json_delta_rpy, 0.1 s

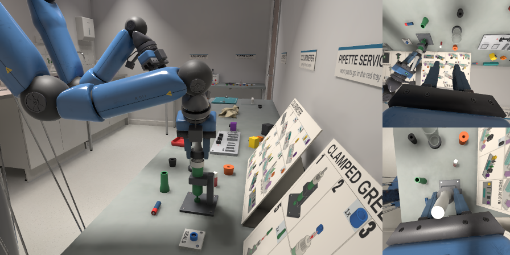R 594 -148 162, 7 38 -92, 99 -17 0, 36. L 510 89 315, 46 -27 -85, 52 86 0, 34. Base. Camera 532 -776 414, 7 96 -28, 100 -7 0

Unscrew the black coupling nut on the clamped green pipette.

{"right": {"position": {"x": 1.9, "y": -0.2, "z": 0.0}, "rotation": {"roll": 0.0, "pitch": 0.0, "yaw": 11.3}, "grip": 0.28}}
